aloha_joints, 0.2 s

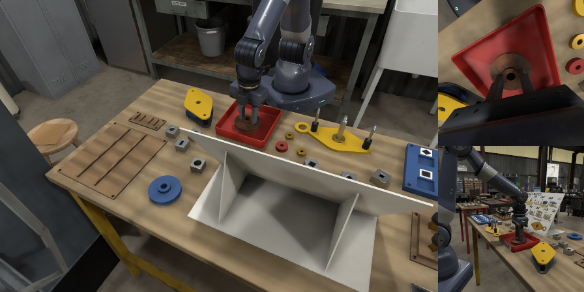R joints 54 23 98 0 58 5, 286 -315 36, 0 0 -100, 86 51 0, 35. Torso joints 380. Camera 916 -630 607, -67 22 -70, 36 93 -6
[0.946, 0.407, 1.715, -0.004, 1.017, 0.090, 0.32, 0.380]

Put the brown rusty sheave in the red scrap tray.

[0.945, 0.408, 1.718, -0.004, 1.012, 0.092, 0.00, 0.380]
